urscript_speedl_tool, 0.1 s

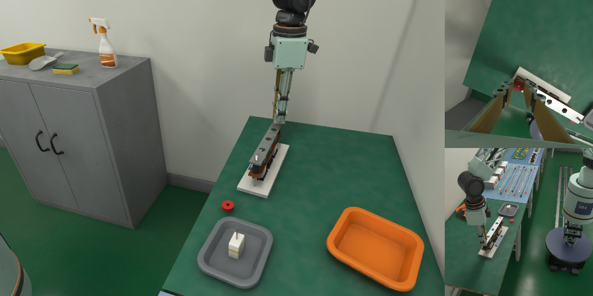R 179 408 798, 0 100 0, -2 0 -100, 28. Base. Camera 543, 0 56 83, 100 0 0

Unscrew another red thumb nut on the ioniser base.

speedl(in_tool([0.000, 0.000, 0.000, 0.00, 0.00, -1.51]), a=5)
rq_move(255)
set_base([0.000, 0.000, 0.00])
